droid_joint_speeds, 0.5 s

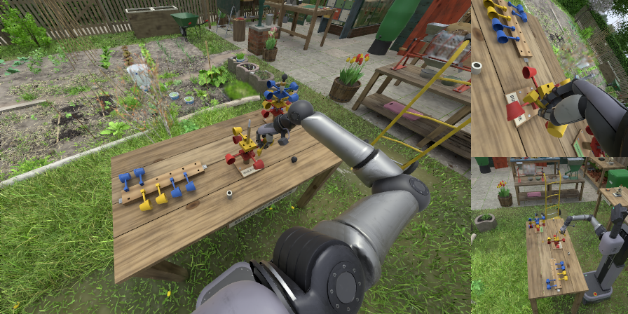R joints 125 101 65 111 -87 -68 -9, 417 -371 199, -6 0 -100, 94 33 -6, 1, tips 12 31 104, 20 45 105, 5 45 105, -8 36 47. Torso joints 757. Base. Head -33 50. Camera 114 -45 646, 54 -35 -77, -54 -84 0

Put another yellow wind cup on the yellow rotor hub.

[-0.10, -0.44, -0.12, -0.42, -0.27, 0.22, 0.59, 1.00, 0.000, 0.000, 0.000, 0.000, 0.000, 0.000, 0.000, 0.000, 0.000, 0.000, 0.000, 0.000, 0.000, 0.000, 0.000, 0.000, 0.00, 0.00]
